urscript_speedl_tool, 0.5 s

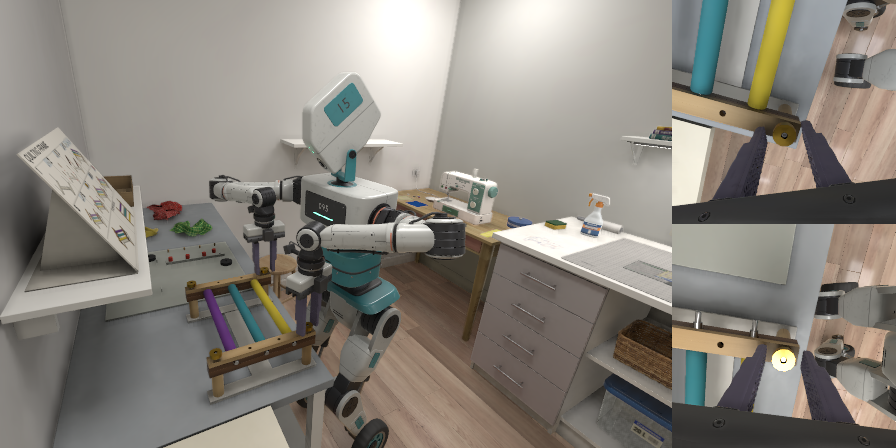R -208 574 1046, 0 100 0, 86 0 52, 44. L -36 574 750, 0 100 0, 58 0 82, 44. Base. Camera 709, 2 35 94, 100 -7 0

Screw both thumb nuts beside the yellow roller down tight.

speedl(in_tool([0.000, 0.000, 0.000, 0.00, 0.00, -0.01]), a=5) # right
rq_move(219) # right
speedl(in_tool([0.000, 0.000, 0.000, -0.01, -0.01, -0.01]), a=5) # left
rq_move(222) # left
set_base([0.000, 0.000, 0.000])
